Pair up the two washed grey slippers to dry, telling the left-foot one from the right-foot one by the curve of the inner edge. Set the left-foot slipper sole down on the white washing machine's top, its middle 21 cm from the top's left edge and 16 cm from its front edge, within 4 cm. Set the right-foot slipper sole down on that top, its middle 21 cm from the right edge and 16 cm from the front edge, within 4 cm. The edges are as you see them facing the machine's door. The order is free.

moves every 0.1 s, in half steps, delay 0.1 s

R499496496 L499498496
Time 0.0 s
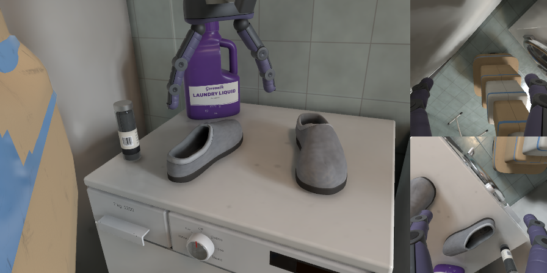C526 R504538359500600500407500464126t500426646i500574647e545443332 L357538344500600500593500536126t500575646i500426647e337451295

R500496498
R505496503502504501500
R515494511505512503500
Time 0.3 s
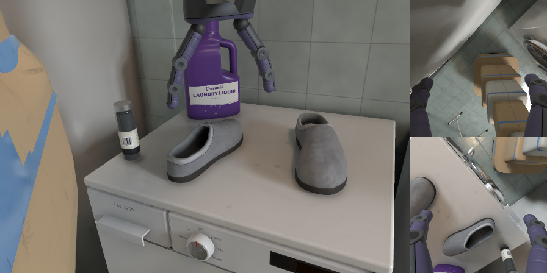C526 R504538359500600500407500464126t500426646i500574647e545443332 L357538344500600500593500536126t500575646i500426647e337451296

R525492521507520504500e519506485
R535490529510526506500e524510480
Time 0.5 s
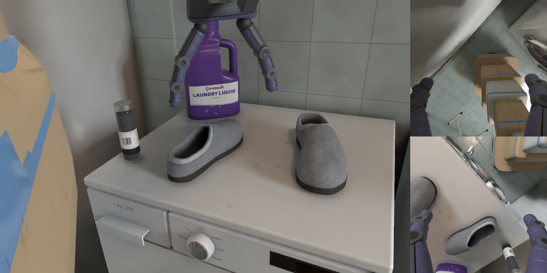C526 R506538361499600501405499468126t500426646i500574647e547444331 L357538344500600500593500536126t500575646i500426647e337451296

R545490535512532507500e531516474
R554492537512538509500e538524469
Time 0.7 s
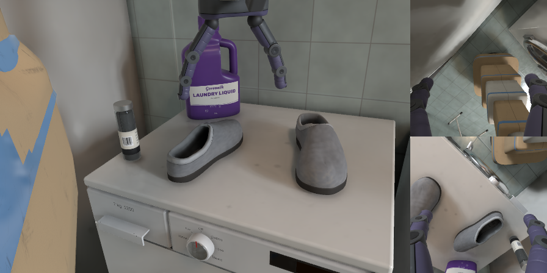C526 R509537364497600505403498477126t500426646i500574647e550445328 L358538344500600500593500536126t500575646i500426647e337451296

R562498537513544511500e543534465
R565508534511546514500e544544467
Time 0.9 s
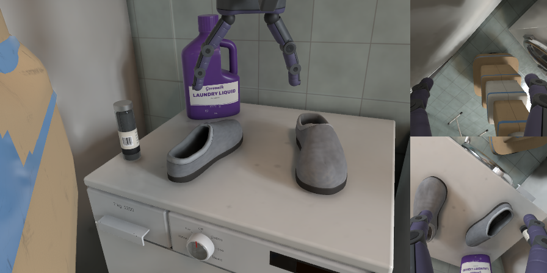C526 R515537369494599509401495491126t500426646i500574647e554448325 L358538344500600500593500536126t500575646i500426647e337451296

R562520529508548517500e542554470
R557532526507548519500
